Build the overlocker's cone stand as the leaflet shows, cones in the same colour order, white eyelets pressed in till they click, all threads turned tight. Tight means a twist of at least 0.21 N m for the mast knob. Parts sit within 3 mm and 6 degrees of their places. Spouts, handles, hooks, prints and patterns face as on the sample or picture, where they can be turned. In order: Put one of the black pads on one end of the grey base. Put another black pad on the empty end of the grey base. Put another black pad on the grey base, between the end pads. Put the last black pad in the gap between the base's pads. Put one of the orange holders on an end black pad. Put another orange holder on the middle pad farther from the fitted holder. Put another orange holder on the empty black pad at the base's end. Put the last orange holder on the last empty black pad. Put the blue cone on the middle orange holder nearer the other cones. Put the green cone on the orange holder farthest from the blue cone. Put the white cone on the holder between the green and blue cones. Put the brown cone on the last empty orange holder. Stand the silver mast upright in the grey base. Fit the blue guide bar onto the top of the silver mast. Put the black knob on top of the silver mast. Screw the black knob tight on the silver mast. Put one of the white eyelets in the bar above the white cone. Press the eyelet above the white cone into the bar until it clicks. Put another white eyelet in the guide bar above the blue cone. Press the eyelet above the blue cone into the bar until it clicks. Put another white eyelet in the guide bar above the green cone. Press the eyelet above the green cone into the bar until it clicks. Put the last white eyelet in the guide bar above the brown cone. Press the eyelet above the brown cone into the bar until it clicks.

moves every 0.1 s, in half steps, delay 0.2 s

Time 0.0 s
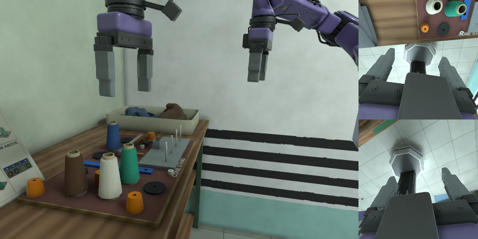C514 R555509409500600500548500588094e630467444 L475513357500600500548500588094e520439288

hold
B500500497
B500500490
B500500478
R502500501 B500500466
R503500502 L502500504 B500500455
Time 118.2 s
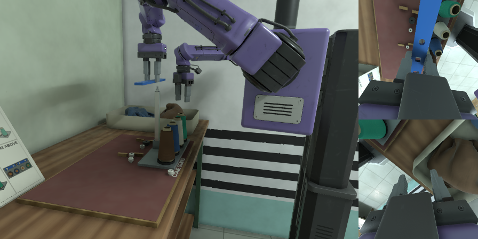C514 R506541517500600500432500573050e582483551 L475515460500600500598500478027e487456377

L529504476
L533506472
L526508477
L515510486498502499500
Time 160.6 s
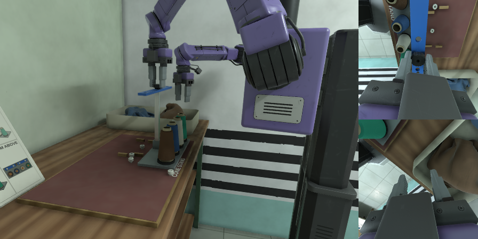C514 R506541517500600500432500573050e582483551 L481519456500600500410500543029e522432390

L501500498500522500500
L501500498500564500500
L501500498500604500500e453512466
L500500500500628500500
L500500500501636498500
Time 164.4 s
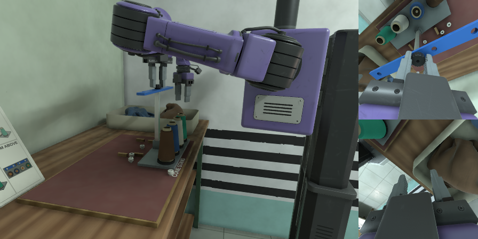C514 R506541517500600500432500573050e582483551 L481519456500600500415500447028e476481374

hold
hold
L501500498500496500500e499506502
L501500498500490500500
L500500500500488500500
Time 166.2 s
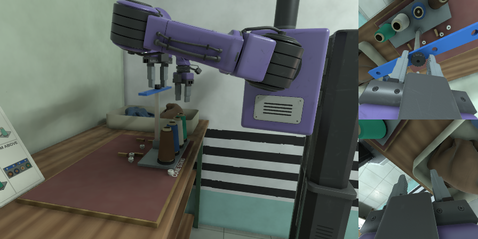C514 R506541517500600500432500573050e582483551 L481519456500600500426500433040e476479373

L500498500500366500500
L500500500500366500500e521450495
L500500500500364500500
L500500500500364500500e524450497
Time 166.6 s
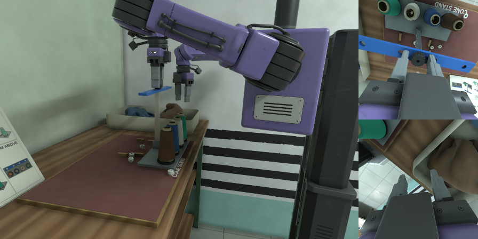C514 R506541517500600500432500573050e582483551 L481519456500600500490500400040e479471372

L500498500500366500500
L500498500499366502500e528450503
L501500498500366500500
L500500500499366502500
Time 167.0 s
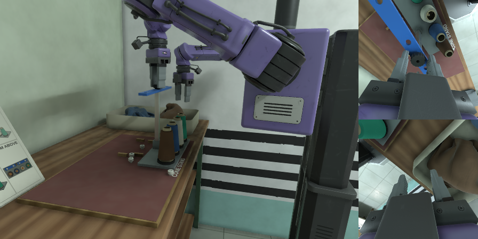C514 R506541517500600500432500573050e582483551 L481519456500600500563500423040e483462372

L500500500500366500500e537448509
L500498500500366500500
L500498500500366500500e541454512
L500500497500368500500
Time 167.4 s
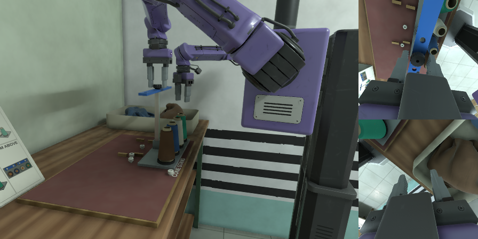C514 R506541517500600500432500573050e582483551 L481519456500600500599500489040e489453373

L498500499500378500500
L498500499500414500500
L500498500500454500500
hold
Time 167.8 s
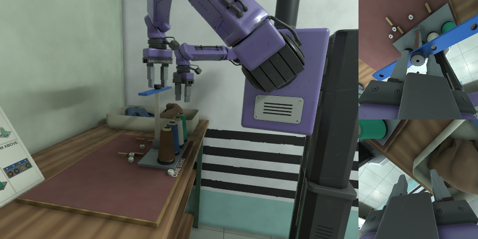C514 R506541517500600500432500573050e582483551 L481519456500600500580500560040e496445375

hold
hold
L497480500e498500496
L492460501500498500500e502498497
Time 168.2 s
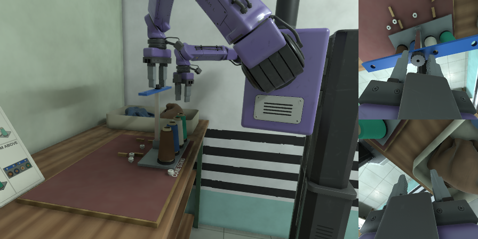C514 R506541517500600500432500573050e582483551 L481519456500600500566500575040e499443376

L473450507499488494500
L450456511498474489500
L438472515497464483500
L435484515496460482488
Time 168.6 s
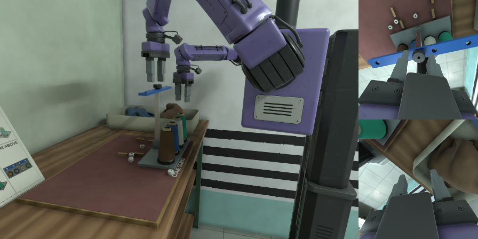C514 R506541517500600500432500573050e582483551 L479514456501600500565499576040e499442376

L440492516497458480500
L445498515497458480500
L451506514497458480500
L454514514496458482500
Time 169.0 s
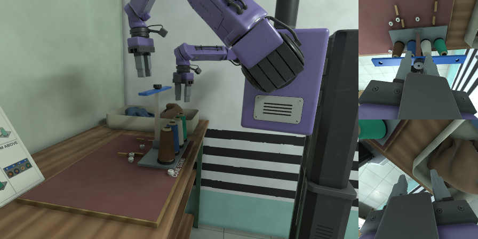C514 R506541517500600500432500573050e582483551 L468510459513599499544495590028e497446383

L461524514496456482500
L467536511496456482500
L479544509497456480500
L487552505497458480500e474540509
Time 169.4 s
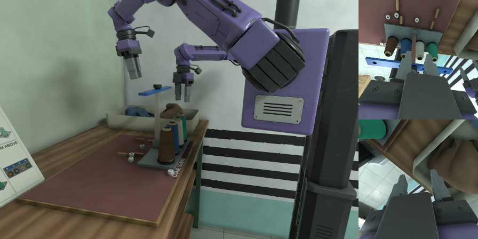C514 R506541517500600500432500573050e582483551 L461513461524597501520494598028e494452390

L492556504497458480500e474536501
L498560503497458480500e475534497
L502566504497456480500
L509576501496458482500
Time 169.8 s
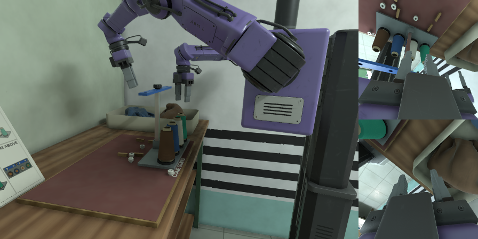C514 R506541517500600500432500573050e582483551 L458521462534594506494496600028e490459392

L514592500498468486500
L520610497499480492500
L525624496
L529632494
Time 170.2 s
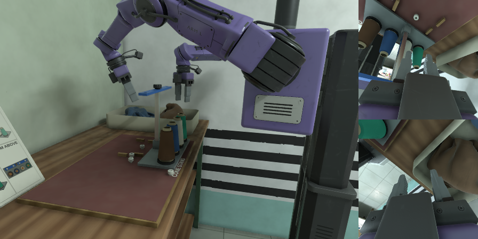C514 R506541517500600500432500573050e582483551 L460535463541590512472499596028e486464391

L533632492500500500500e482542504
L535626493e484544506
L530604492e487540505
L523578495e491530506
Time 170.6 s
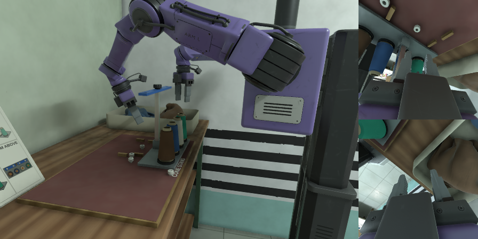C514 R506541517500600500432500573050e582483551 L464554462542590513470500595028e484469392

L514546498
L506520499
hold
hold
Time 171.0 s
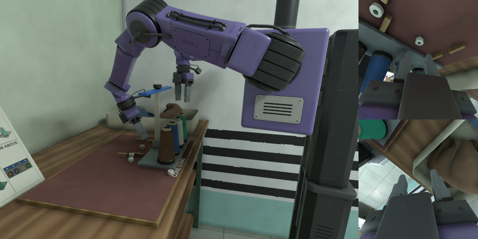C514 R506541517500600500432500573050e582483551 L468569461542590513470500595028e482475393

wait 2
L498516496
L496532495
L496544495
L497542498
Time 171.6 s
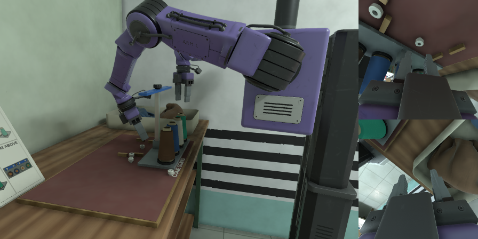C514 R506541517500600500432500573050e582483551 L468570461542590513470500595028e482476393

L498530499
L500518500
hold
hold
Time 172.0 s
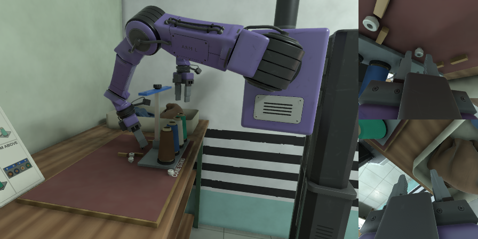C514 R506541517500600500432500573050e582483551 L467577460542590513470500595028e481480394

hold
L500500500500500500481
hold
hold
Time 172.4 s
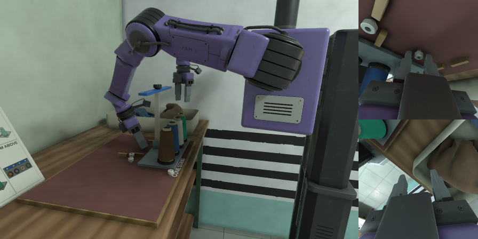C514 R506541517500600500432500573050e582483551 L467578460542590513470500595028e481481394

hold
L500496500
L500476500
L497452500500500500504
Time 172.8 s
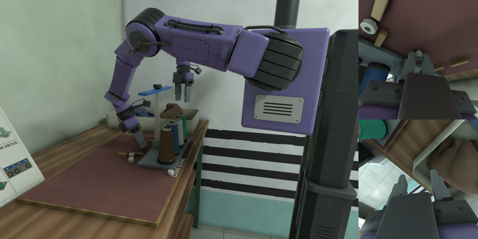C514 R506541517500600500432500573050e582483551 L467578460542590513470500595016e481481394

L488416504500494500500
L479390505500488500500
L470370508500482500500
L467364508500478500500e515442476
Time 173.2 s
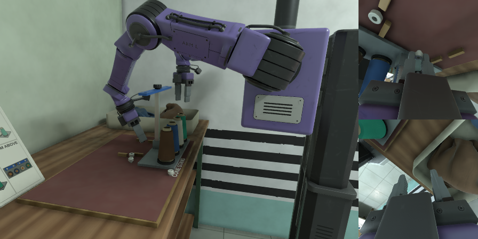C514 R506541517500600500432500573050e582483551 L467571461541590513470500595016e482476393

L463364511500476500500e515450476
L461364509498474499500
L463364511498474499500
L470362511500472500500
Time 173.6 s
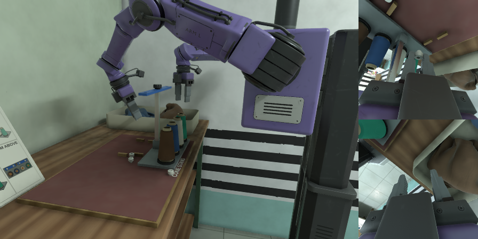C514 R506541517500600500432500573050e582483551 L461547462539590519457500590016e484466389

L485360511500472500500
L504364508500472500500
L541386505501472498500
L580416501501474498500
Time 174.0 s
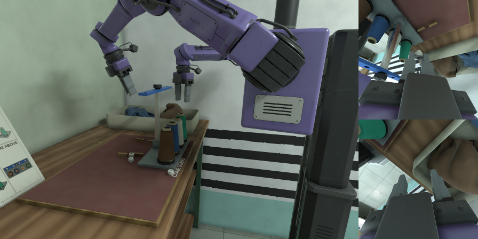C514 R506541517500600500432500573050e582483551 L456527464536590524445500583016e488458387

L613456497501476498500e559422444
L624488495500478500500e560432447
L605516494498484499500
L572530495498488499500
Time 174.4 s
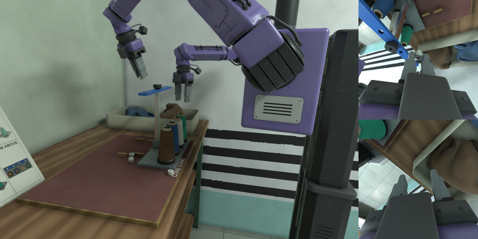C514 R506541517500600500432500573050e582483551 L469510464531590530431500573016e497445381

L537526497
L516516499
hold
hold
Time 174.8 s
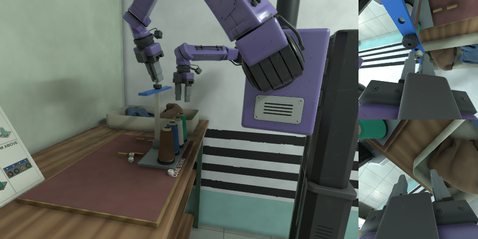C514 R506541517500600500432500573050e582483551 L481514464530590532426500568016e503439376

hold
hold
L508504506
L515506513
L520510517
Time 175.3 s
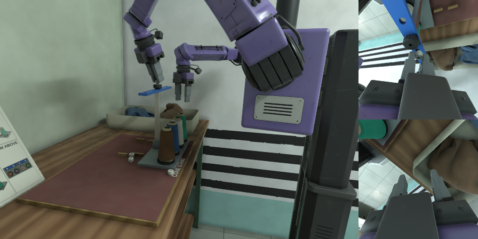C514 R506541517500600500432500573050e582483551 L481514464530590532426500568016e503439376

L518512513
L511514508
L505516503
L500518500
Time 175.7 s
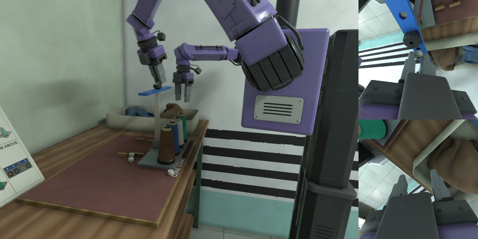C514 R506541517500600500432500573050e582483551 L484516466530590532427500568016e504439377

L498518499
L500512500
hold
hold
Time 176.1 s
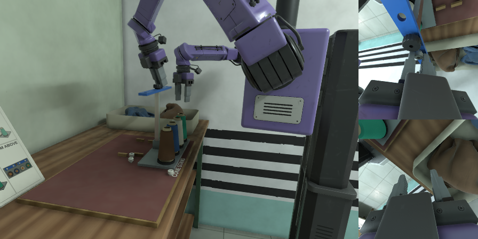C514 R506541517500600500432500573050e582483551 L484518466530590532426500568016e503440378

hold
hold
L500500500500500500510
L500500500500500500509
hold
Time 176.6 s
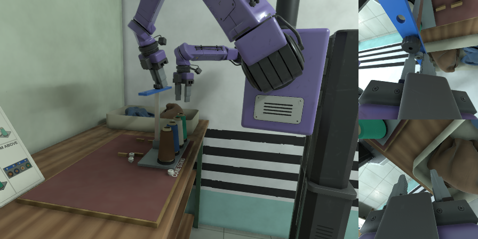C514 R506541517500600500432500573050e582483551 L485519466530590532426500568016e503440378

hold
L500500497497500505500
L498498496486500512500
L498498496478500521500
L497496498473500525500
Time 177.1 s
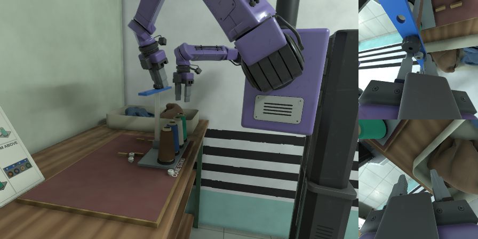C514 R506541517500600500432500573050e582483551 L484519466529590532426500568025e503440378

L498494499471500526500
L498494496470500528500
L496494495470500528500
L496494495471500526500
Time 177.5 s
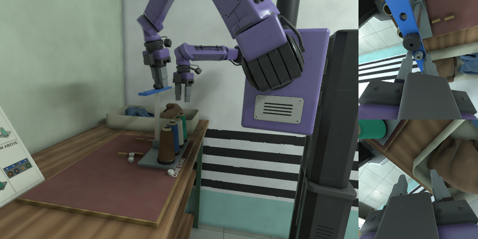C514 R506541517500600500432500573050e582483551 L484518466516597517426500568025e510436385

L498494496478500521500
L497494498486500512500
L498496499494500505500
hold
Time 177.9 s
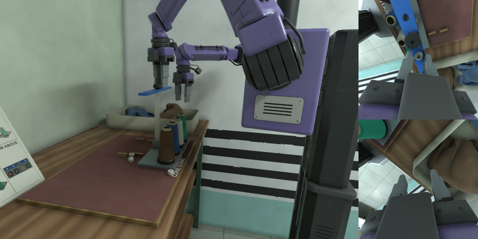C514 R506541517500600500432500573050e582483551 L484518465501600502427500568025e520434394

hold
hold
L500498500500500500475
hold
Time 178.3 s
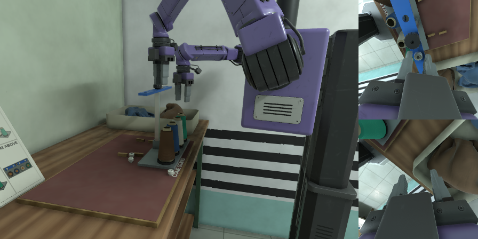C514 R506541517500600500432500573050e582483551 L483517465500600500427500568025e521434395

hold
hold
L500504500
L500510500
L500516500
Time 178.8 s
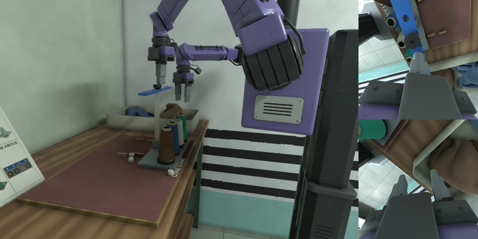C514 R506541517500600500432500573050e582483551 L483517465500600500427500568000e521434395

L500520500
L501520498
L501526498
L500528497
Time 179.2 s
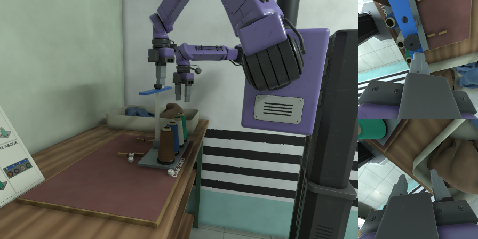C514 R506541517500600500432500573050e582483551 L483518465500600500426500568000e521435395

hold
hold
hold
L499508494e493502495
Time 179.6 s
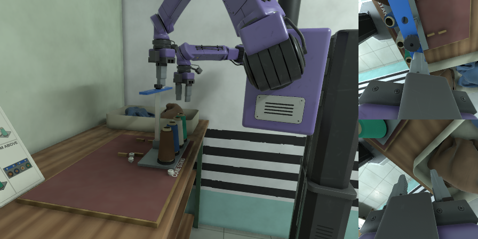C514 R506541517500600500432500573050e582483551 L484519465499600501427499568000e521435396

L499488494
L494470491
L485456487
L463458466504498498500
L437474443508494496528
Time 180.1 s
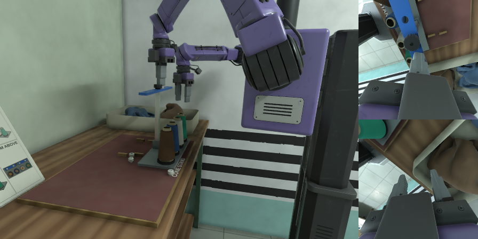C514 R506541517500600500432500573050e582483551 L483518465500600500427500568000e520435394

L414494424511492491500
L404508417515490489500
L403520416516490487500e436516428
L410532419518490488500e436522428
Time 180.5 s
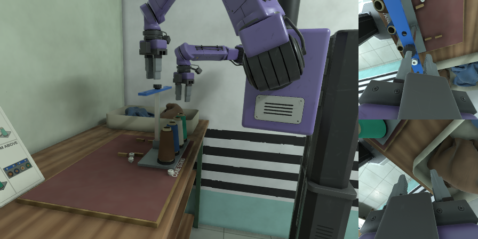C514 R506541517500600500432500573050e582483551 L475512457502600504425499566028e517434388

L422552423518488488500e437528430
L439574427518488488500e442534434
L458596435518488488500
L477610447519488487500
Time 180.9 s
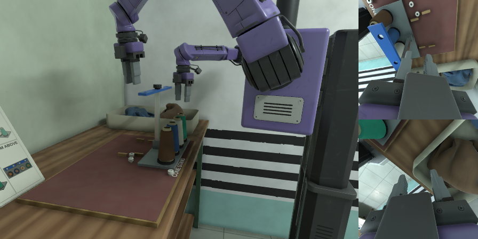C514 R506541517500600500432500573050e582483551 L459517444509599514421499561028e506437376

L496618460519488487500
L512624469519488487500
L522626476518488488500
L528626481518488488500e453558466
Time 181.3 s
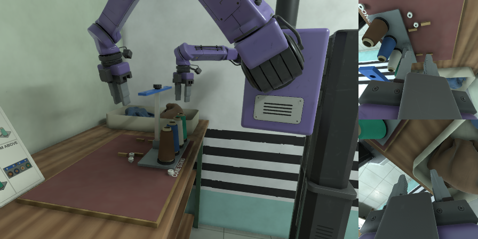C514 R506541517500600500432500573050e582483551 L454534434516595526417499555028e497443366

L532624486515488489500e452562471
L536618491514490490500e454566475
L532596493510494493500
L525572496508496496500
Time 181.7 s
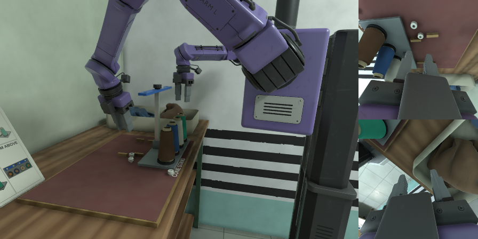C514 R506541517500600500432500573050e582483551 L458555431520591536413500550028e489453361

L514540498
hold
hold
hold
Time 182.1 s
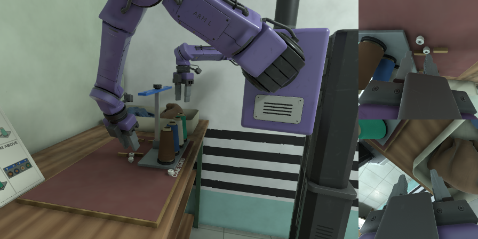C514 R506541517500600500432500573050e582483551 L462569430522588542412500547028e484461359

L500516497
L498532496
L498544496
L497542498
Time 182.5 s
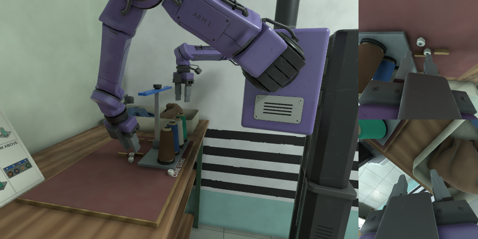C514 R506541517500600500432500573050e582483551 L462570430522588542412500547028e484461359

L497530500
hold
hold
hold
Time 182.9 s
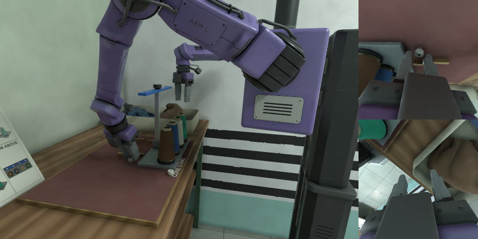C514 R506541517500600500432500573050e582483551 L462577429522588542412500547028e481466360

L500500500500500500481
hold
hold
hold
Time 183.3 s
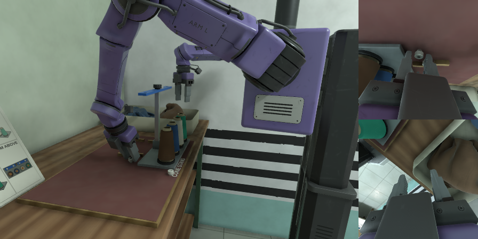C514 R506541517500600500432500573050e582483551 L462577430522588542412500547021e481466360

L500498500
L500482500
L497460500
L489426502500496500500
L480402503500494500500e533446484
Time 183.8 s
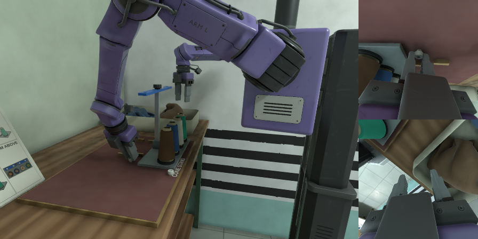C514 R506541517500600500432500573050e582483551 L462577430522588542412500547016e481466360

L471384506500490500500e537444482
L465378507500490500500e539446483
L461376509498488499500e540448489
L461376509498488499500
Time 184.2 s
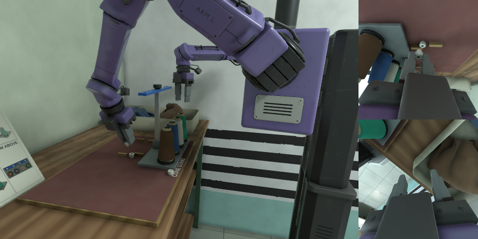C514 R506541517500600500432500573050e582483551 L459563430521588542410500544016e486458358

L469374512500486500500
L480374518500486500500
L505378523500486500500
L531386532500486500500
